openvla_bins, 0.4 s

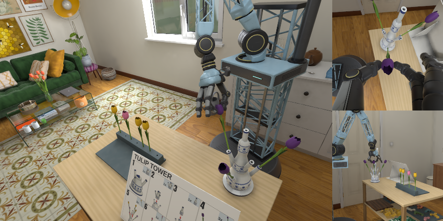R 238 -14 823, 26 97 6, -86 25 -45, 28, tips 0 -27 176, 30 95 177, 0 25 178, -30 95 176. Base. Camera 776, -11 -83 -54

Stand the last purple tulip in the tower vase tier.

130 136 129 128 128 128 23 128 128 128 128 128 128 128 128 128 128 128 128 128 128 128
